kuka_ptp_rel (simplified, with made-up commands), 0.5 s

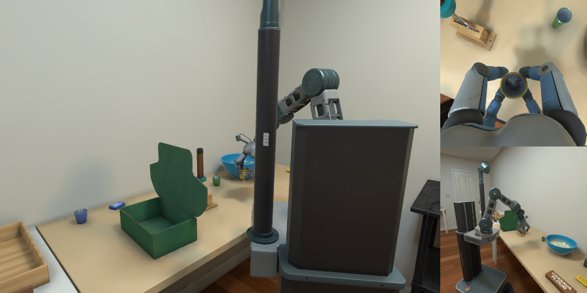R joints 32 -71 11 122 -18 27 107, 438 236 144, 9 41 -91, 56 -78 -30, 40, tips 0 -28 158, 28 0 157, 0 31 158, -31 0 158. Torso joints 574. Base. Camera -740 189 504, 97 13 -20, 13 -99 0

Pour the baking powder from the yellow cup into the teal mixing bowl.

PTP_REL {A1 -3.26, A2 6.37, A3 10.36, A4 -22.36, A5 10.84, A6 9.65, A7 20.74}
GRIP(24.8)
SET_index({index_x 1.0, index_y 0.0, index_z -0.6})
SET_middle({middle_x 0.0, middle_y -1.0, middle_z -1.0})
SET_ring({ring_x 0.1, ring_y 0.0, ring_z 0.8})
SET_torso({t1 3.8})
